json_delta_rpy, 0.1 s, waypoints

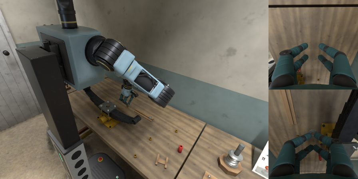R 317 -67 146, 1 15 -99, -100 -1 -1, 6, tips 18 -12 129, 19 10 130, -19 6 128, -19 -6 128. L 364 427 160, 0 0 -100, 100 -1 0, 27, tips 18 22 131, 19 -22 131, -19 -22 131, -19 22 131. Base. Camera -245 -627 740, 64 56 -52, 66 -75 2

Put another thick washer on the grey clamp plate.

{"right": {"position": {"x": -39.8, "y": 29.9, "z": 23.0}, "rotation": {"roll": -0.3, "pitch": 0.5, "yaw": 0.0}, "grip": 0.00, "thumb": {"thumb_x": 0.0, "thumb_y": 5.9, "thumb_z": -2.7}, "index": {"index_x": 0.0, "index_y": -11.2, "index_z": -4.9}, "middle": {"middle_x": 0.0, "middle_y": -7.2, "middle_z": -3.2}, "ring": {"ring_x": 0.0, "ring_y": 6.6, "ring_z": -3.2}}, "left": {"position": {"x": 0.0, "y": -0.3, "z": 0.1}, "rotation": {"roll": 0.1, "pitch": 0.0, "yaw": 0.0}, "grip": 0.25, "thumb": {"thumb_x": 0.9, "thumb_y": -0.2, "thumb_z": 0.3}, "index": {"index_x": 0.0, "index_y": -0.1, "index_z": -0.1}, "middle": {"middle_x": 0.0, "middle_y": 0.3, "middle_z": -0.1}, "ring": {"ring_x": 0.0, "ring_y": -0.2, "ring_z": 0.0}}, "base": {"forward": 0.2, "left": 0.0, "turn_left": 0.0}}
